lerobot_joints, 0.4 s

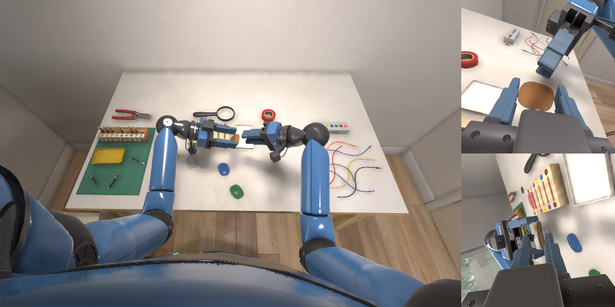R joints -6 12 104 55 -87 28, 535 20 939, 20 85 -49, -4 -49 -87, 22. L joints 9 12 91 76 -95 -71, 535 72 924, 14 -96 -26, -98 -17 11, 55. Torso joints 627. Camera 98 11 1538, 52 8 -85, 16 -99 0
{"right_j1.pos": -6.4, "right_j2.pos": 11.7, "right_j3.pos": 104.0, "right_j4.pos": 55.3, "right_j5.pos": -86.8, "right_j6.pos": 27.8, "right_grip.pos": 23, "left_j1.pos": 9.3, "left_j2.pos": 12.1, "left_j3.pos": 91.3, "left_j4.pos": 75.7, "left_j5.pos": -94.5, "left_j6.pos": -70.8, "left_grip.pos": 58, "t1.pos": 627.2}

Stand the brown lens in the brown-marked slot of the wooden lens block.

{"right_j1.pos": -6.4, "right_j2.pos": 11.7, "right_j3.pos": 104.0, "right_j4.pos": 55.3, "right_j5.pos": -86.8, "right_j6.pos": 27.8, "right_grip.pos": 23, "left_j1.pos": 9.1, "left_j2.pos": 12.0, "left_j3.pos": 91.5, "left_j4.pos": 75.6, "left_j5.pos": -94.4, "left_j6.pos": -70.7, "left_grip.pos": 55, "t1.pos": 627.2}
